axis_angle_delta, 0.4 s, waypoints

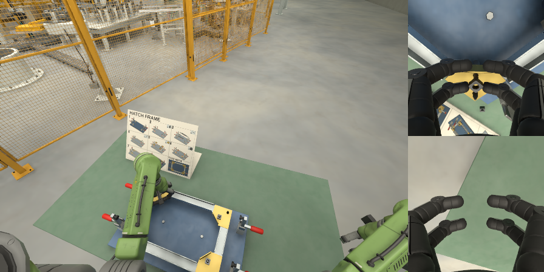R 295 -514 990, 0 0 -100, -26 97 0, 29, tips 18 -23 131, 18 22 130, -18 23 130, -18 -22 130. L 436 219 948, 0 0 -100, -50 87 0, 12, tips 18 16 129, 18 -13 130, -18 -17 131, -18 17 131. Base. Camera 114 4 1669, 71 5 -70, 6 -100 0

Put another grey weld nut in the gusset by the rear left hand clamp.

right position: 0.0 0.0 0.0; gripper: 2.9; thumb: 0.0 0.0 0.0; index: 0.0 0.1 0.0; middle: 0.0 -0.1 0.0; ring: 0.0 0.0 0.0
left position: 0.1 0.0 -0.7; rotation: 0.04 0.06 -1.00 1.0; gripper: 1.2; thumb: 0.0 0.0 0.0; index: 0.0 -0.1 0.0; middle: 0.0 0.4 -0.1; ring: 0.0 -0.3 -0.2
base: 0.0 0.0 0.0
